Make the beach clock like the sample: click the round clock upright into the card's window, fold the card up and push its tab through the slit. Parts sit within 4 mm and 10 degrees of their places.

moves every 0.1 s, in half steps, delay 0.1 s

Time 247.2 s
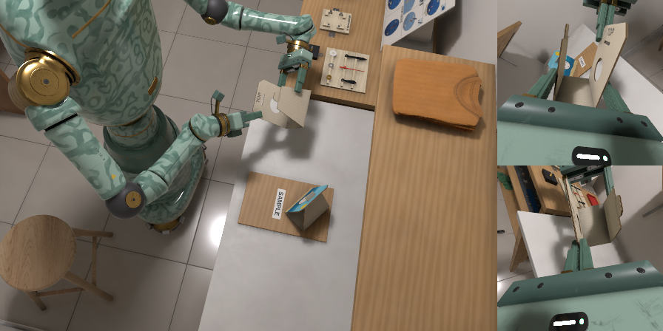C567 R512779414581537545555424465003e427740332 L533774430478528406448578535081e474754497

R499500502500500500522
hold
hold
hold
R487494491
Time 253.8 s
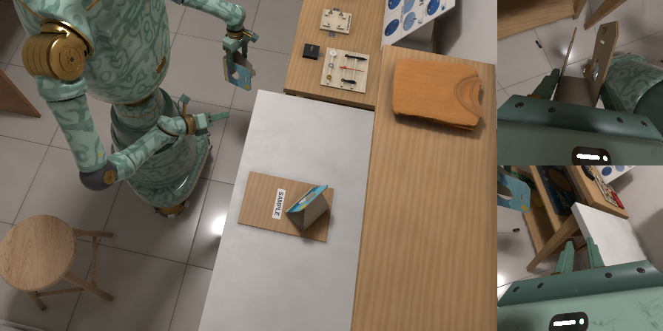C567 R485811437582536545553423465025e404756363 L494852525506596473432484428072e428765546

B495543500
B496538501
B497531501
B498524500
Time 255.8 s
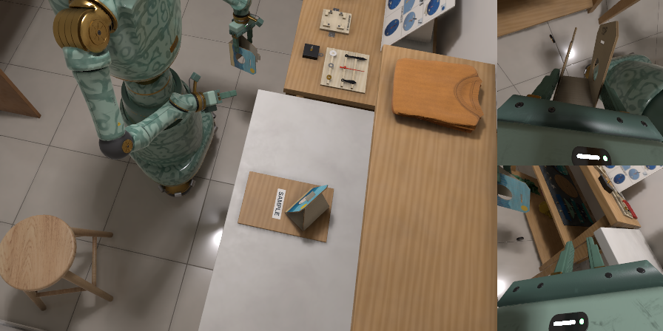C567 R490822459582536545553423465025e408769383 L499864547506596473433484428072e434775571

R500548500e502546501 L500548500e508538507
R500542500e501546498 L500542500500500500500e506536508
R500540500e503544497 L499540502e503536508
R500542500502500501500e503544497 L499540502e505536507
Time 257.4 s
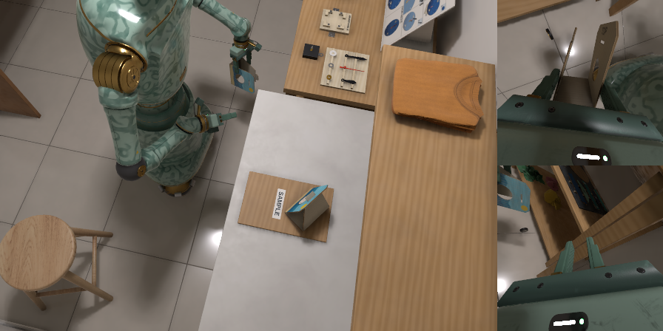C567 R490860459582536546553423465025e410807381 L498901547505596474433484428072e439806576

R500542500e501544498 L500542500e508534507
R500542500e501544498 L499542502e508534507
R500540500e503544497 L499540502e508534507
R500542500e503544497 L500542500e508534507
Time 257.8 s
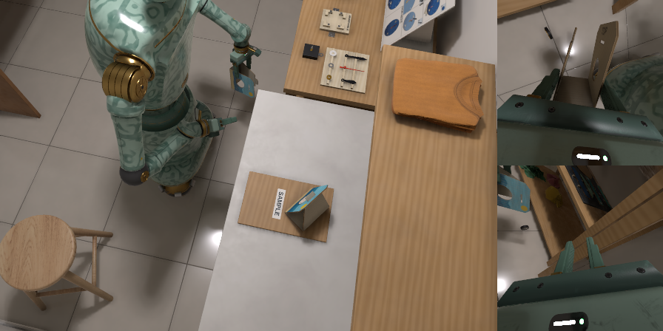C567 R489869459581536546554423465025e411817380 L498910547505596474433484428072e441813577

R500540500e503544497 L500540500e509534505
R500540500e503544497 L500540500e509532505
R498542499e503544497 L500542500e510534506
R500544500e501546498 L500544500e512534505
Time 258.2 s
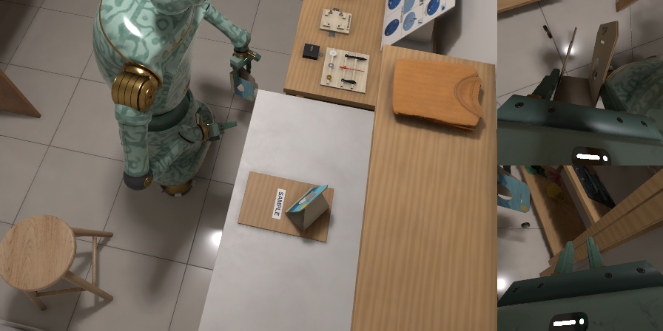C567 R490878459581536546553423465025e411826380 L498919547505596474433484428072e443820578

R500542500e501544498 L500542500e510532506
R499540502e504544498 L498540499e510532506
R500540500e504544498 L501542498e512532505
R500542500e503544500 L500542500e512532505
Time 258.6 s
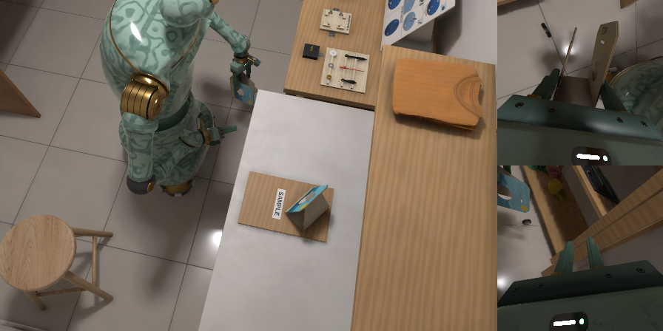C567 R489887459581536546554423465025e412835379 L498928547505596474433484428072e445827579

R500542500e501544498 L500542500e512532505
R500542500e501544498 L500542500e513532506
R500542500e501544498 L500542500498500499500e515532508
R500540500e501542498 L502540501e515530508
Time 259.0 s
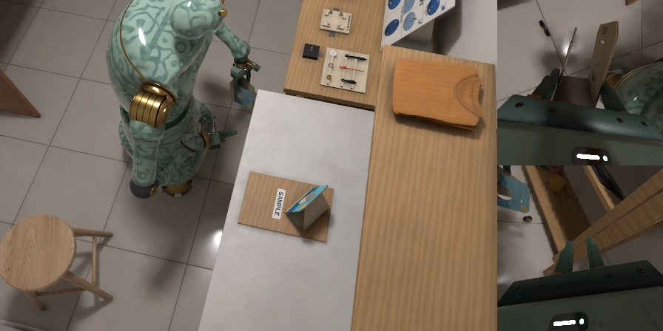C567 R489896459581536546554423465025e412845379 L498938547505596474433484428072e448834581

R501538498500502500500e500540500 L500538500e515528508
R501536498e500540500 L501536498e516526509
R500528500e500538497 L501530498e515522510
R500522500498500499500e497530497 L501522498e514516512
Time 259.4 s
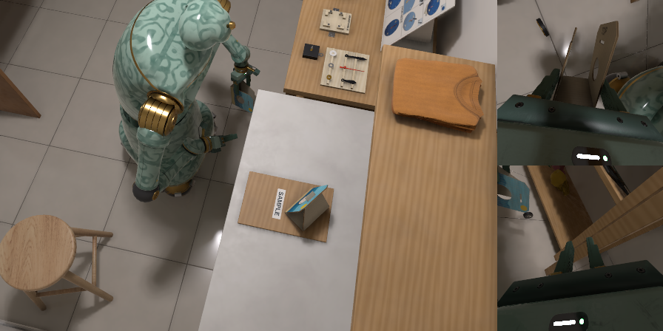C567 R490904459582536545553423465025e412853379 L498946547505596473433484428072e452840582

R500514500e497520500 L503514500e513508509
R500508500e497510503 L502508501e512502508
Re497502503 L501504498498500499500e509500505
R500502500 Le503498503
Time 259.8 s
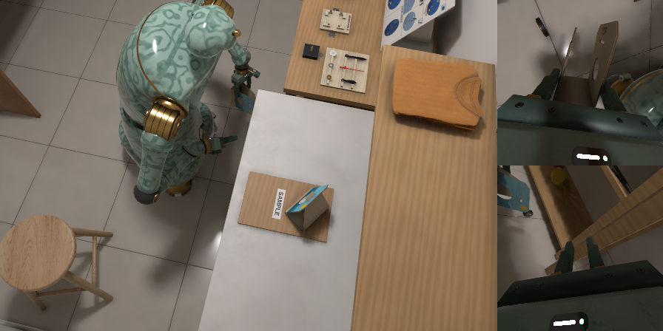C567 R490907459582536545553423465025e411856379 L499948547506596473433484428072e454841584

hold
hold
hold
L513508503507492501494
L529514507513484503500
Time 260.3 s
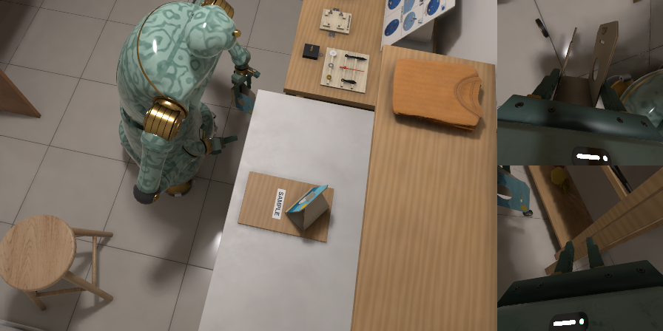C567 R490907459582536545553423465025e411856379 L499949547506596473433484427072e454842583

L539520507514478505500
L540522509517476505500
L543524509517474505500
L546524508517472505500
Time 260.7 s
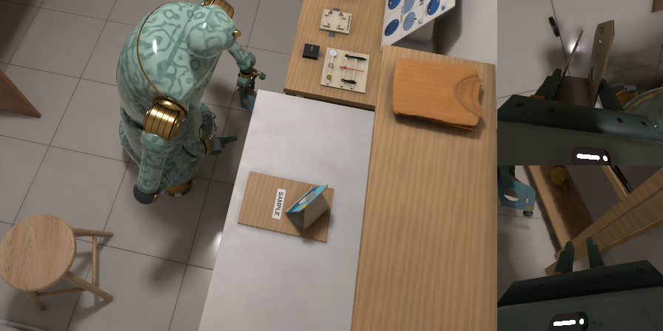C567 R490907459582536545553423465025e411856379 L508953548506599486446491416067e456850575

L545528510519474506500
L543530509519474506500
L543534509517474505500
L540534509517476505500
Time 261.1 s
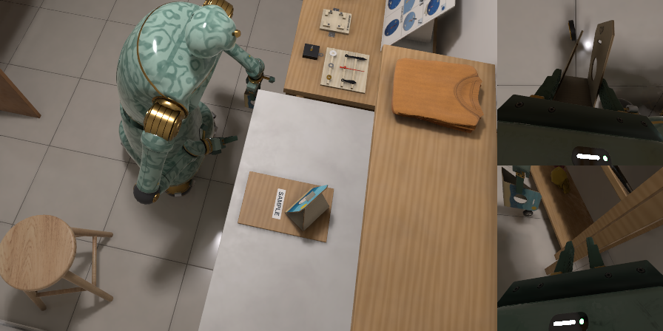C567 R490907459582536545553423465025e411856379 L517960550504600499464501407067e464858565

L534530506516480503500
L526522504511484502500
L514512502506492502500
hold
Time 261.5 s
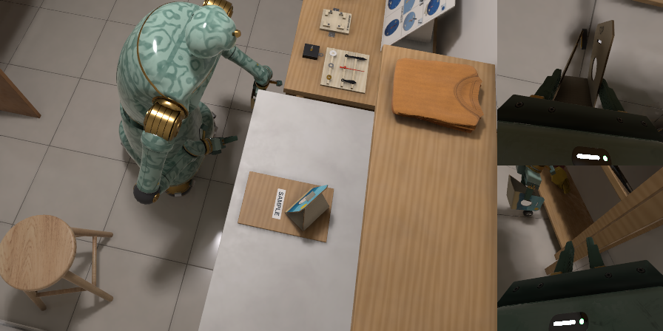C567 R490907459582536545553423465025e411856379 L524966551501600509477509403067e471863557

hold
hold
L502512504501496498500
L503528508
